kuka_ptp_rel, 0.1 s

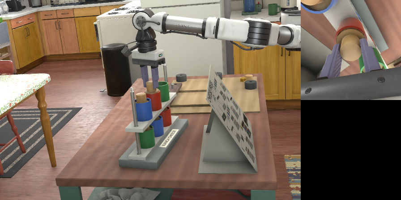R joints -66 103 84 69 79 100 115, 767 316 1089, 0 -1 -100, 87 -48 0, 32. Torso joints 679. Base. Camera 447 1695 1501, 22 -92 -31, -98 -20 -10

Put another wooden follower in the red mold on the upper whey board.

PTP_REL {A1 -0.08, A2 -0.17, A3 0.09, A4 0.17, A5 0.10, A6 -0.17, A7 -0.04}
GRIP(29.5)
